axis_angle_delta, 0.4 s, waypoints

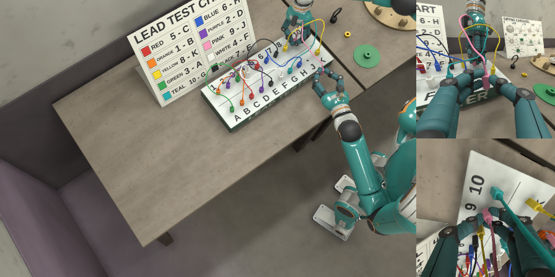R 605 -112 76, -16 18 -97, -98 -12 14, 0, tips 0 -9 144, 12 13 147, -12 2 144. L 448 -53 107, 79 -59 -15, -60 -80 0, 7, tips 0 14 145, 12 -10 146, -12 -11 147. Base. Camera 330 694 1351, 21 -24 -95, -77 -63 0

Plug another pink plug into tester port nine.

right position: 0.0 0.0 -1.2; rotation: 0.06 1.00 -0.07 0.1; thumb: 0.0 1.2 -0.6; index: 0.0 -1.6 -0.6; middle: 0.0 -0.5 -0.3
left position: 0.1 0.0 0.0; gripper: 0.0; thumb: 0.0 -1.0 -0.4; index: 0.0 0.8 -0.3; middle: 0.0 0.8 -0.3
base: 0.0 0.0 0.0
